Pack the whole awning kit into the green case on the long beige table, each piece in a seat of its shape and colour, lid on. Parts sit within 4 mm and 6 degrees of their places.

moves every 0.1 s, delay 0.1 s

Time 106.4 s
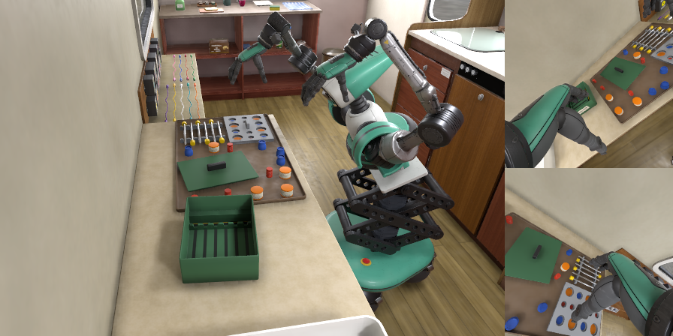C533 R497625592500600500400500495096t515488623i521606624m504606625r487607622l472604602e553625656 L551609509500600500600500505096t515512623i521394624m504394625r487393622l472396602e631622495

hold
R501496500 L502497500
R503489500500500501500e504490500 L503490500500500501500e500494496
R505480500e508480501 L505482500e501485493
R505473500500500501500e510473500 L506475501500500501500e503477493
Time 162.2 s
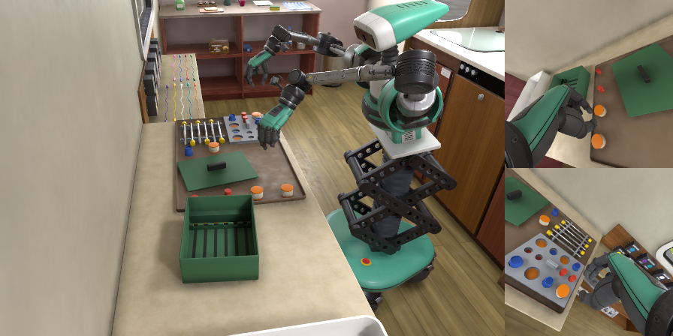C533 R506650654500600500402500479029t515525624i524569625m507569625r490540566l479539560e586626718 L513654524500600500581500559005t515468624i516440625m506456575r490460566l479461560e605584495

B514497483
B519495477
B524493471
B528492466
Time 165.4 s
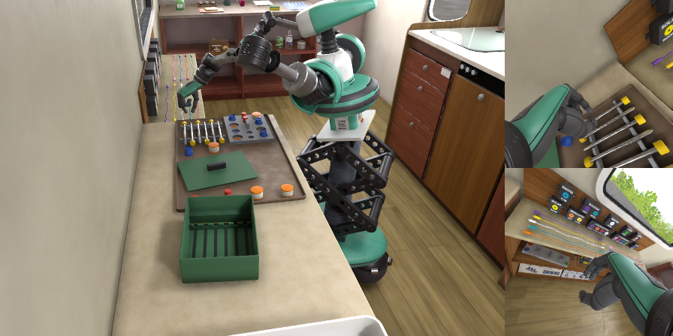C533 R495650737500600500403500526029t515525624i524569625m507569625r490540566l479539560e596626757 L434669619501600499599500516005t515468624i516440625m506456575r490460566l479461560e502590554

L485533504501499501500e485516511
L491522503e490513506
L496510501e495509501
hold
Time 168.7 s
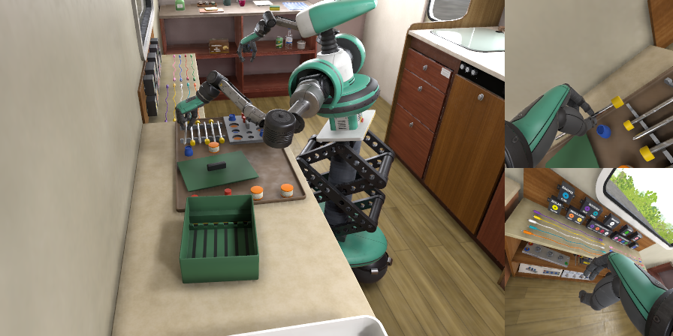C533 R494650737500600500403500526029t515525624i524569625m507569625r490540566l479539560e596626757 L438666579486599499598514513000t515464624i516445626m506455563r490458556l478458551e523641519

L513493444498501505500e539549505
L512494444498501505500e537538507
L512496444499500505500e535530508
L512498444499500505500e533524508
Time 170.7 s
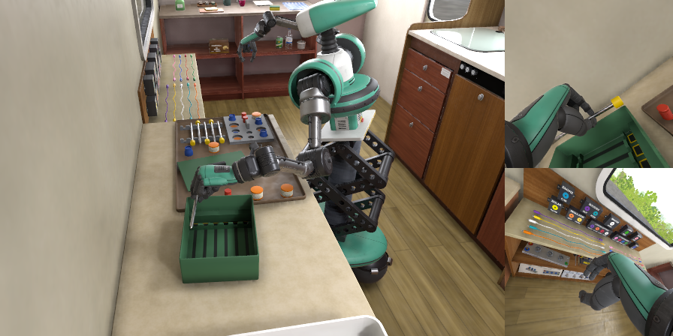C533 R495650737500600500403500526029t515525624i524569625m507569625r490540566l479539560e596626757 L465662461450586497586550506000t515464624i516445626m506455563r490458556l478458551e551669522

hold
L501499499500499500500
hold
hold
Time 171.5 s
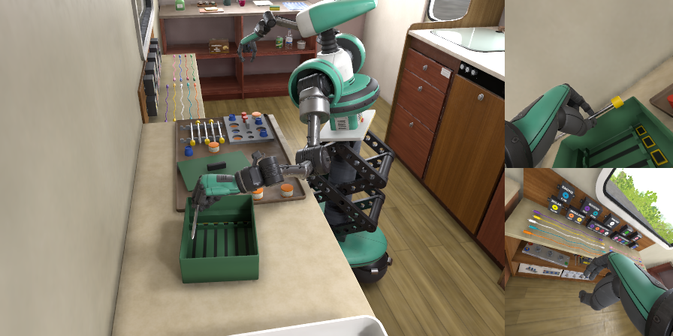C533 R495650737500600500403500526029t515525624i524569625m507569625r490540566l479539560e596626757 L465665456449586497586551506000t515464624i516445626m506455563r490458556l478458551e550668521

L498530498500499500500
L498529499500498500500
L499524499
L499517499
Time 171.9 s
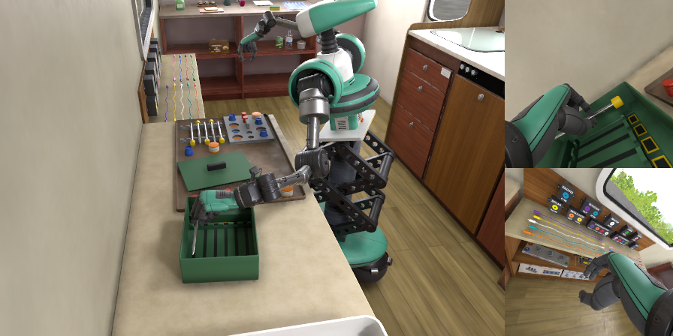C533 R495650737500600500403500526029t515525624i524569625m507569625r490540566l479539560e596626757 L464678455449586496585551508000t515464624i516445626m506455563r490458556l478458551e550672524

L499508500
L500502500
hold
hold
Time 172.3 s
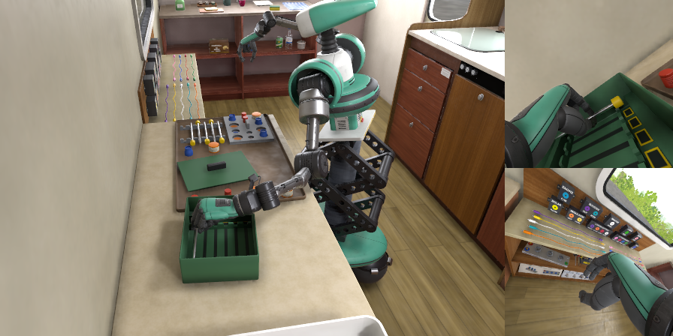C533 R495650737500600500403500526029t515525624i524569625m507569625r490540566l479539560e596626757 L464683455449586496585551508000t515464624i516445626m506455563r490458556l478458551e549674525

L498501501500498500500
L495504503500496499500
L496507502500497499500
L498508501
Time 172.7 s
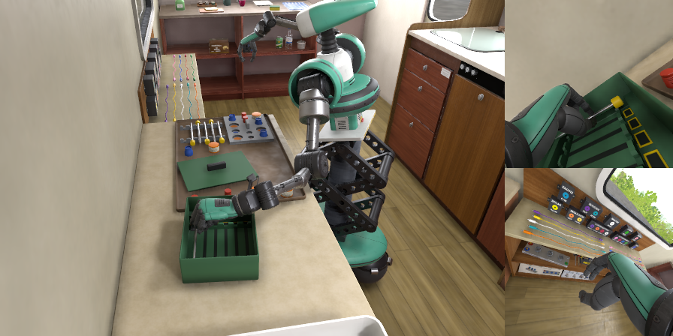C533 R495650737500600500403500526029t515525624i524569625m507569625r490540566l479539560e596626757 L463684455450586494586551510000t515464624i516445626m506455563r490458556l478458551e550675526

L499508500
L500507500
L500505500
L500505500t501493498i501506498r500499500
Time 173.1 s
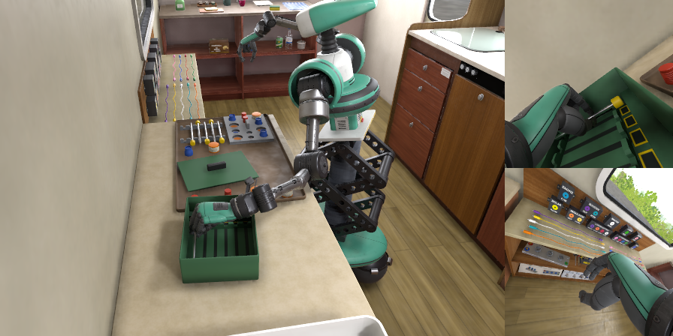C533 R495650737500600500403500526029t515525624i524569625m507569625r490540566l479539560e596626757 L462687456450586494586551511000t515464624i516445626m506455563r490458556l478458551e550676527

L500503500t500497499i500502499
L501501500t500501500i500499500r500501500
Lt500501500i500499500r500501500
L501498500t500502500i500498500
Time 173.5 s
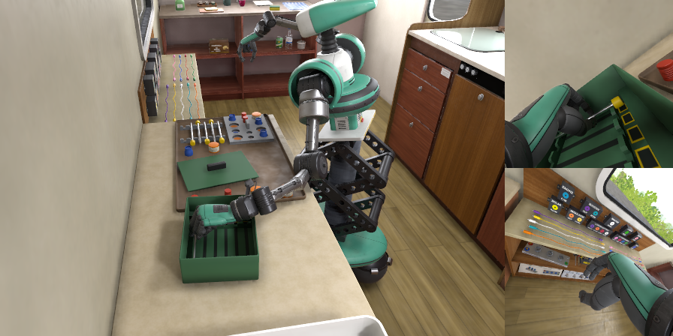C533 R495650737500600500403500526029t515525624i524569625m507569625r490540566l479539560e596626757 L462689456450586494586551511001t515465625i516444626m506455563r490458556l478458551e549676527

L501496500t500503500i499496500m500500502r500500501l500501501
L501495500t500501500r500502503
Lm500501507r500501506l501502505
Lm500503506r500501504l501501503
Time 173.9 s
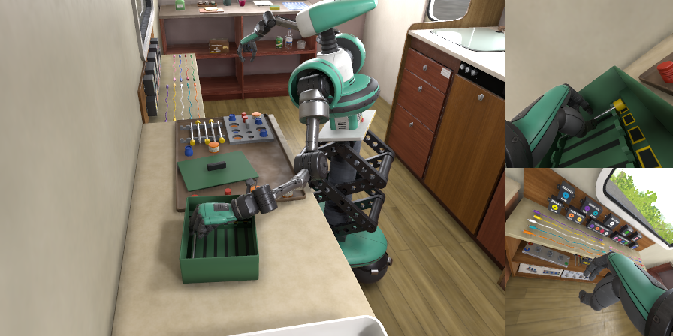C533 R495650737500600500403500526029t515525624i524569625m507569625r490540566l479539560e596626757 L463688456450586494586551511004t515467624i516441626m506455564r490459557l478459552e550676527

Lm500501506l501501505
Lm500500505r500500502l500501504
L500498500l500501504
L504491500r500500502
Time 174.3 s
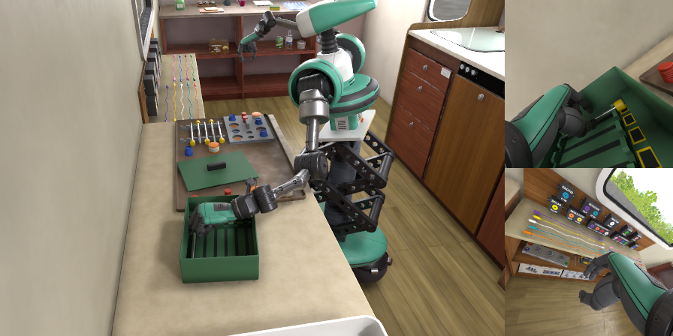C533 R495650737500600500403500526029t515525624i524569625m507569625r490540566l479539560e596626757 L463687456450586494586551511003t515467624i516440626m507457572r490460562l478461557e550676527

L509481501r500500502
L510468504500502498500r500500502
L507459508500505494500t500501500i500499500r500500502
L503461521500513485500
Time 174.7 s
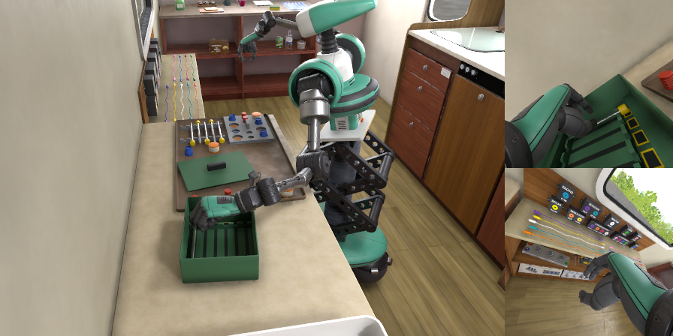C533 R495650737500600500403500526029t515525624i524569625m507569625r490540566l479539560e596626757 L466679456451587494586550510004t515467624i516440626m507457574r490460565l478461559e552675526

L500470535499521477500
L498483543497526473500
L497494546495528472500
L497499548493529475500e486471490
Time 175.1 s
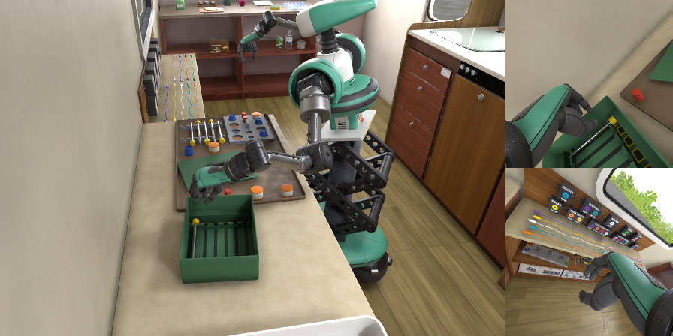C533 R495650737500600500403500526029t515525624i524569625m507569625r490540566l479539560e596626757 L467667469478597502596522485005t515468624i516439626m507456574r490460566l478461559e549661517

L498501549491529478500e487477493
L499501549490529481500e489482496
L499501550490529484500
L500501550492529489500
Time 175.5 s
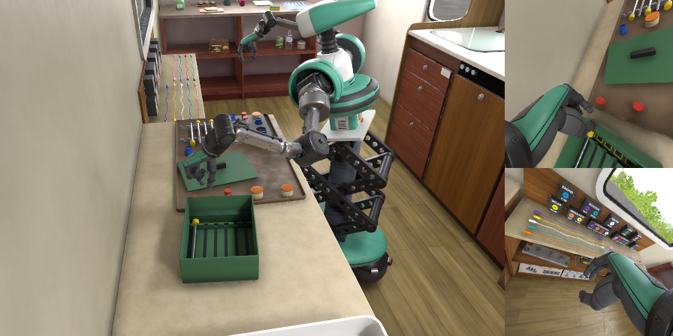C533 R495650737500600500403500526029t515525624i524569625m507569625r490540566l479539560e596626757 L467666490511599491583486445005t515468624i516439626m507456574r490460566l478461559e544651514

L501501549495529494500
L502501548498529498500
L502500548500529499500e500492498
L502500548501529500500e499488497
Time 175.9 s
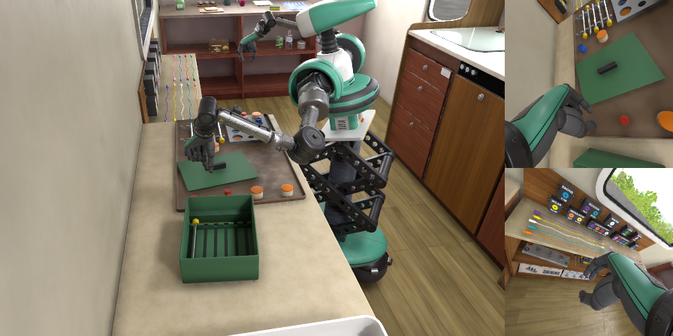C533 R495650737500600500403500526029t515525624i524569625m507569625r490540566l479539560e596626757 L467667510514596476550472418005t515468624i516439626m507456574r490460566l478461559e541649514

L502501548501529500500
L502500548501529500500
L502500547501529500500
L502500547501529500500
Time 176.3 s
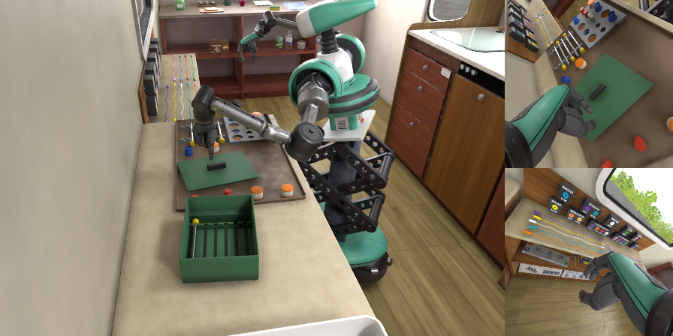C533 R495650737500600500403500526029t515525624i524569625m507569625r490540566l479539560e596627757 L467666531503596471511471405005t515468624i516439626m507456574r490460566l478461559e539645514

L502501547502529500500
L502502547502529500500
L502502547503529499500
L502503546505528497500
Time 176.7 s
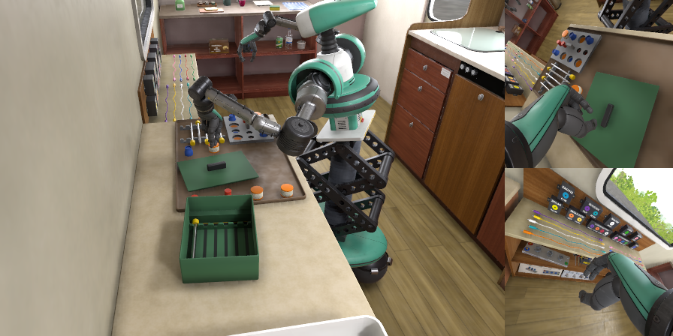C533 R495650737500600500403500526029t515525624i524569625m507569625r490540566l479539560e596627757 L467667551491596473470472409005t515468624i516439626m507456574r490460566l478461559e532640515

L501504545507528496500
L500505545508528494500
L500506545508528493500
L500507546507528493500
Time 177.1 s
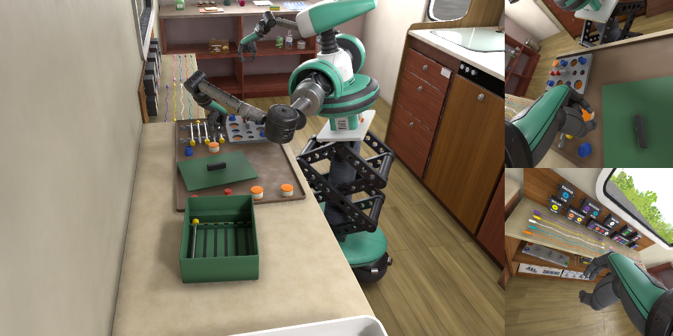C533 R495650737500600500403500526029t515525624i524569625m507569625r490540566l479539560e596627757 L467669572488598486433482428005t515468624i516439626m507456574r490460566l478461559e520631519

L499507546506528493500
L499510548504527493500
L500513550503525494500e463482542
L500518549502519496500
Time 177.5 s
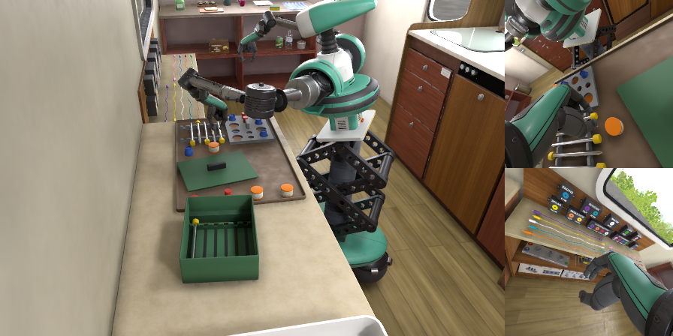C533 R495650737500600500403500526029t515525624i524569625m507569625r490540566l479539560e596627757 L467672592496600497408495462005t515468624i516439626m507456574r490460566l478461559e504617533

L501521546502513498500
L500519536501507500500
L500514524501503500500
L500508511
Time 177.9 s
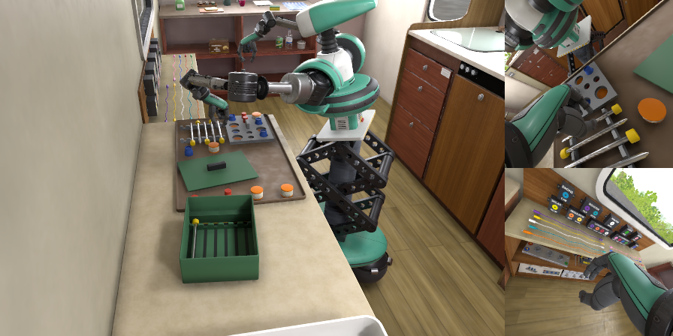C533 R494650737500600500403500526029t515525624i524569625m507569625r490540566l479539560e596626757 L467681612500600499401500483005t515468624i516439626m507456574r490460566l478461559e492615550

hold
hold
hold
hold
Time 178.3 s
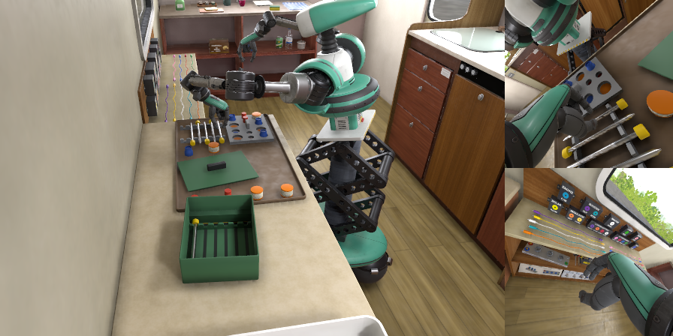C533 R495650737500600500403500526029t515525624i524569625m507569625r490540566l479539560e596626757 L467683615500600500401500483005t515468624i516439626m507456574r490460566l478461559e491615553

hold
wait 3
L499503498500499500500
L498506497
L499508498
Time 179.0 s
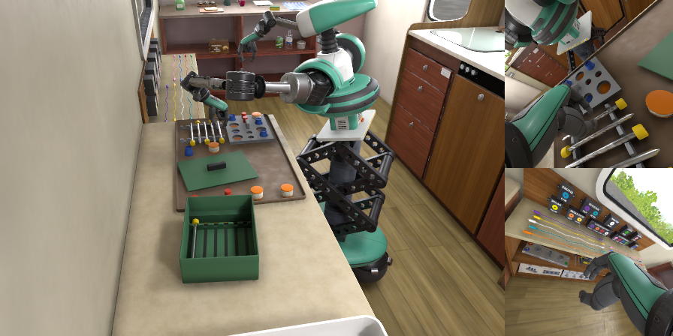C533 R495650737500600500403500526029t515525624i524569625m507569625r490540566l479539560e596626757 L466684614500600500402500483005t515468624i516439626m507456574r490460566l478461559e491615552

L500509499e500498501
L500511500e499496504
L500510500t500497500i500503500e499499503
L500507500t500494500i500506500e499500502
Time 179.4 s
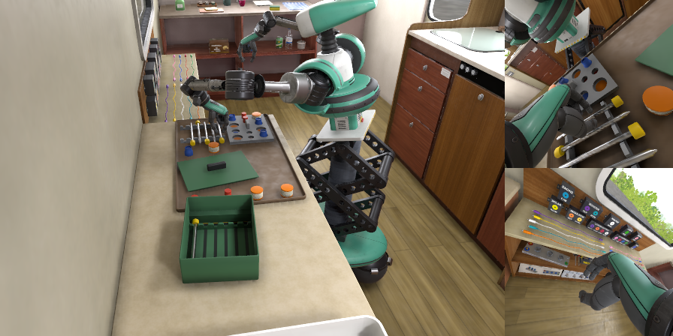C533 R495650737500600500403500526029t515525624i524569625m507569625r490540566l479539560e596626757 L466688614500600500402500483005t515468624i516439626m507456574r490460566l478461559e490615553

L500504500i501506500
L500502500t500495500i500501500
Lt501497499i501504499
Lt501494498i502509497m500500498r500500498l501499498
Lt501492497i502512496m500500497r500500497
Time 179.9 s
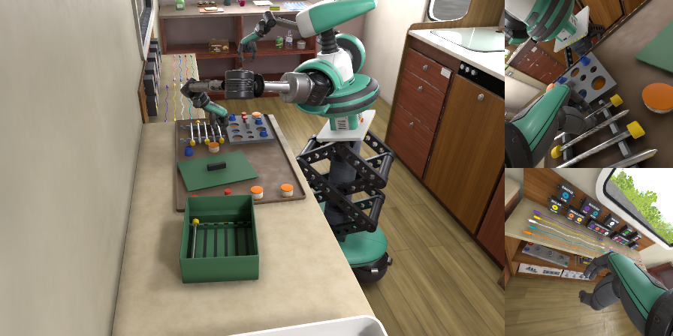C533 R495650737500600500403500526029t515525624i524569625m507569625r490540566l479539560e596627757 L466690614500600500402500483000t515463625i516443626m506456574r490460566l478461559e490615554

Li501511496m500500497r500500497l501499497
Lt500491497m500500497r500500497
L500498500m500500497r500500497l500500498
L500490500t501491497m500500497r500500497l500500498
L501480497500499501500
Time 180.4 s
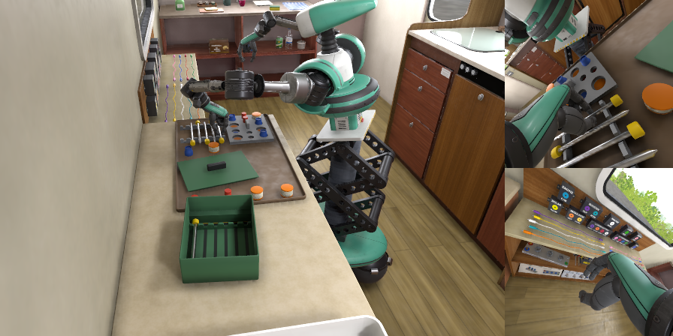C533 R495650737500600500403500526029t515525624i524569625m507569625r490540566l479539560e596627757 L466690614500600500402500483000t515463624i516444626m507456569r490460562l479460556e490615554

L503473486499492504500m500500497r500499497l500499498
L505473473498485507500
L508476461497479509500m500500497r500499498l500499498
L510480453496474509500
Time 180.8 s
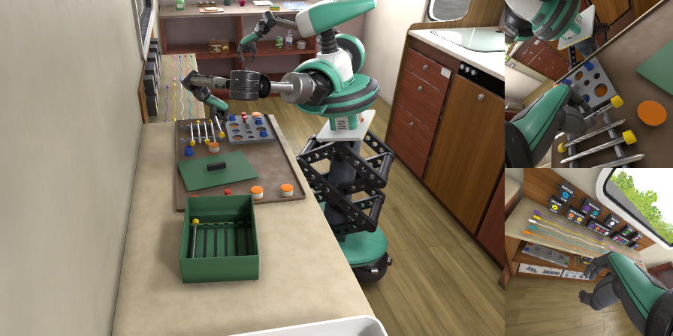C533 R494650737500600500403500526029t515525624i524569625m507569625r490540566l479539560e596627757 L467680608494600498404494471000t515463624i516444626m507456566r490459558l478459553e496613544

L510482451495472508500m500499498r500499498l500499498
L509483452495472507500
L508484453495472505500
L508485452495472503500m500500499r499498499
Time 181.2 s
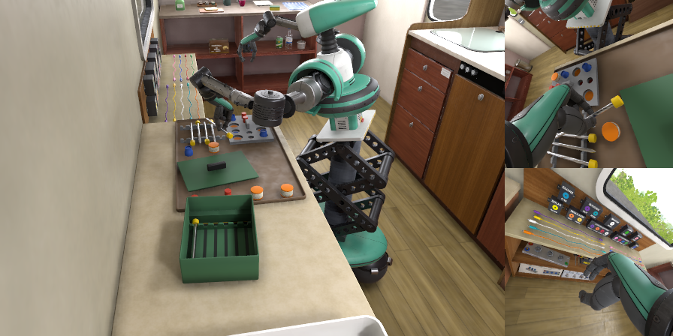C533 R495650737500600500403500526029t515525624i524569625m507569625r490540566l479539560e596627757 L471672587484598488425480437000t515463624i516444626m507455564r490458556l478458551e515625523

L508487451495472502500e534539486
L507489450496472501500
L507491450497472500500
L506493450498472500500e529519495
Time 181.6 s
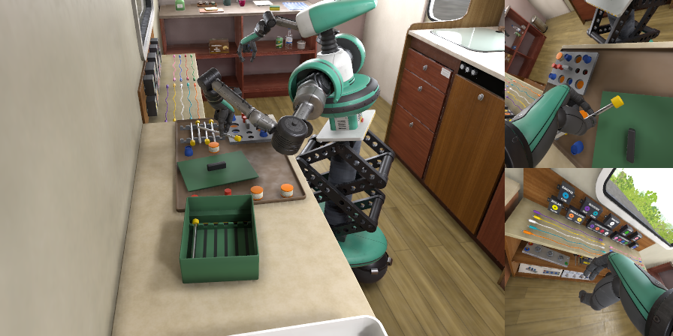C533 R495650737500600500403500526029t515525624i524569625m507569625r490540566l479539560e596626757 L475666566488597477458474413000t515463624i516444626m507455563r490457556l478458551e530643516

L506496450499472500500e532506493
L506497450499472499500e533497492
L506498449499472499500e531496494
L506498449499472500500e527500497
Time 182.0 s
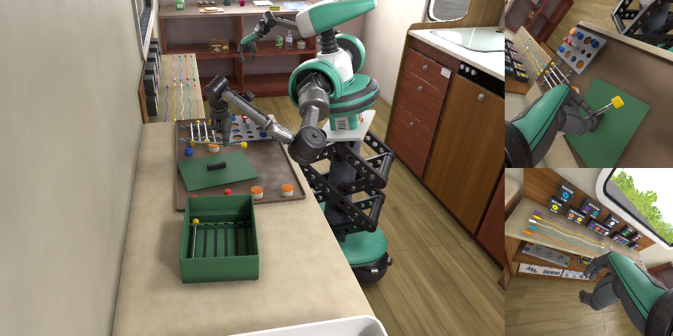C533 R495650737500600500403500526029t515525624i524569625m507569625r490540566l479539560e596627757 L478665547497596473493473404000t515463624i516444626m507455563r490457556l478458551e544648513

L506498449499472500500e522503499
L506498449500473500500e518504500
L506498449500473500500e515502500
L506498450499472499500
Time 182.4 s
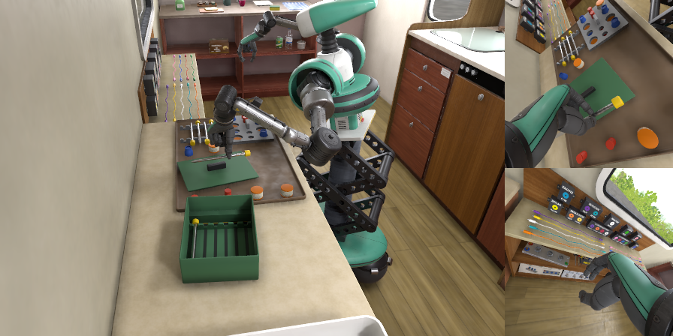C533 R495650737500600500403500526029t515525624i524569625m507569625r490540566l479539560e596626757 L482664522510596476538473411000t515463624i516444626m507455563r490457556l478458551e555649513

L506498449499472499500
L506498449498472499500
L506498449498472498500
L505498449497472497500
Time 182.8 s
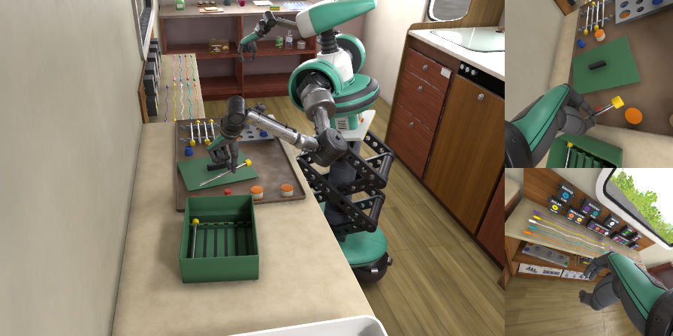C533 R495650737500600500403500526029t515525624i524569625m507569625r490540566l479539560e596627757 L485664500521596482571472435000t515463624i516444626m507455563r490457556l478458551e558650513

L505498449497473496500
L505499449497473495500e492484496
L505500448497472494500e486485497
L506504449497473492500e483484498
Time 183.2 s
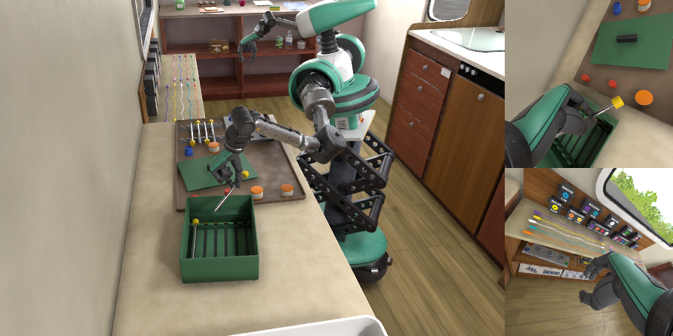C533 R495650737500600500403500526029t515525624i524569625m507569625r490540566l479539560e596627757 L489663481531595490588467466000t515463624i516444626m507455563r490457556l478458551e556645512

L506513458498478492500e483486498
L506523468498483494500
L506530480498489496500
L506533489499495498500
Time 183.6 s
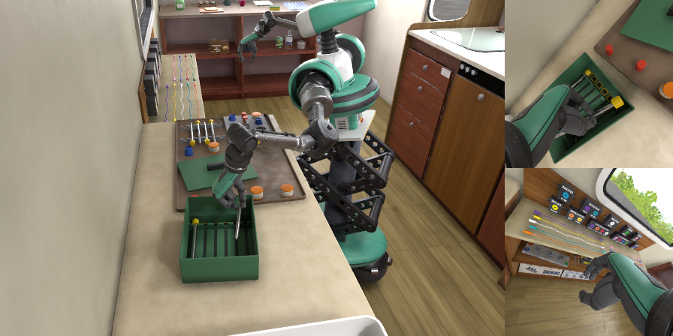C533 R494650737500600500403500526029t515525624i524569625m507569625r490540566l479539560e596627757 L493669461543590503590457503000t515463624i516444626m507455563r490457556l478458551e550641511

L504529496499498499500
L503522500
L501512501
hold
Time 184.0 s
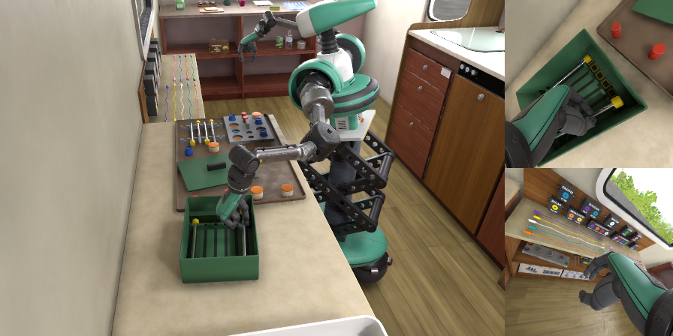C533 R495650737500600500403500526029t515525624i524569625m507569625r490540566l479539560e596627757 L495682458545589504589454508000t515463624i516444626m507455563r490457556l478458551e552644512

hold
hold
L502499498499499500500
L504501497498497499500
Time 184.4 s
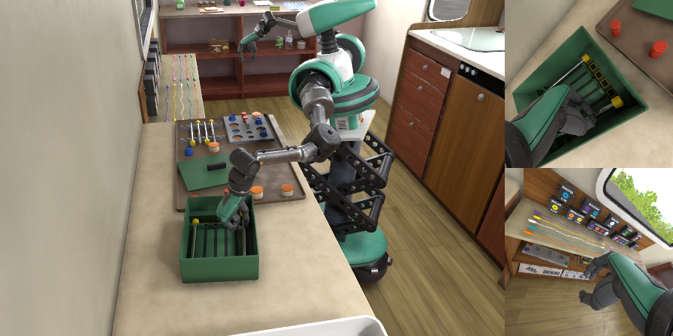C533 R495650737500600500403500526029t515525624i524569625m507569625r490540566l479539560e596626757 L495683458545589504589455508000t515463624i516444626m507455563r490457556l478458551e553645512

L504504498
L502508500
L501509500
L501508500
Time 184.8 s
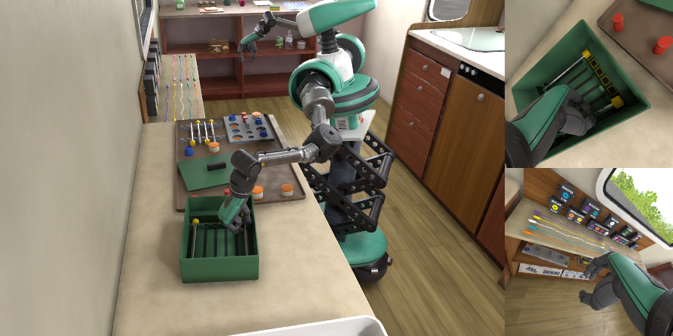C533 R495650737500600500403500526029t515525624i524569625m507569625r490540566l479539560e596626757 L497685457546589504588454511000t515463624i516444626m507455563r490457556l478458551e554646512

L501506500t503490497
L500504500t502493498i501507498
L499503500t500498499i500502499
Lt499500500i500499500
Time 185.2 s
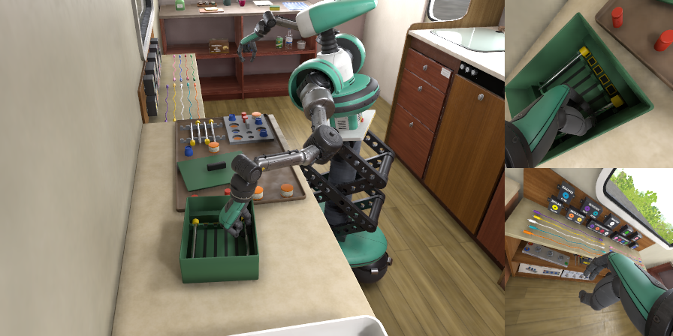C533 R495650737500600500403500526029t515525624i524569625m507569625r490540566l479539560e596626757 L497688457546589504588454511000t516463624i516444626m507455563r490457556l478458551e554647512

L499499500t500501500i500499500
L499497500t500502500i500498500
L499496500t500502500i500498500
L500496500i499497500m500501505r500502504l501502503
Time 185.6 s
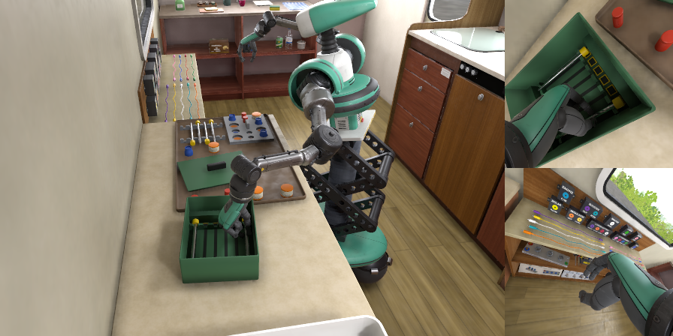C533 R495650737500600500403500526029t515525624i524569625m507569625r490540566l479539560e596626757 L496688457546589504588454511001t515465624i516443626m507455563r490457556l478458551e554647512

Lm500501504l501503504
Li500499500m500501508r500502507l500501504
Lr500500504l500501502
Lm499499504r500500504l500500502
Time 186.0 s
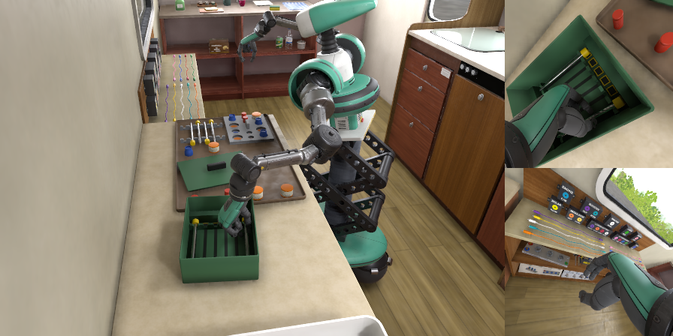C533 R495650737500600500403500526029t515525624i524569625m507569625r490540566l479539560e596626757 L496687457546589504588454511003t515466625i515440626m507457568r490459560l478460555e554647512

L499498500m499500502
L496490500m500500502r500500502l501500502
L493480500m500500502r500500502
L492467502499500500500l501500502
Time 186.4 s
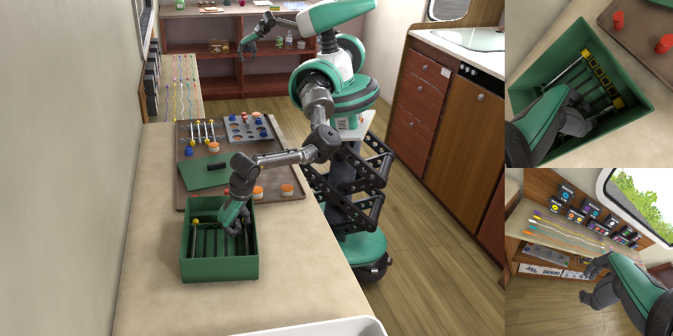C533 R495650737500600500403500526029t515525624i524569625m507569625r490540566l479539560e596627757 L496685457546589504588454511003t515466625i516440626m506457573r490459564l478461557e553646512

L492458508t500501500i499499500r500501501
L490460523500500502500l500500502e501492498
L487470537500500503500i500499500l500500501
L486483547500499504500
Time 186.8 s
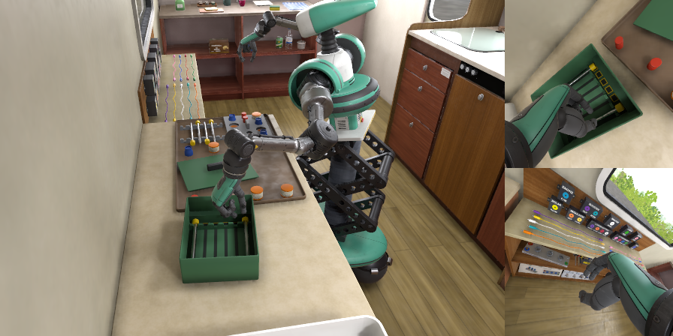C533 R495650737500600500403500526029t515525624i524569625m507569625r490540566l479539560e596626757 L491670462544590503589456512004t515467625i515439626m506456574r490460566l479461559e551642511

L486494553500499504500
L486500554501499504500
L485501555501499505500
L485500555501499505500e506511503
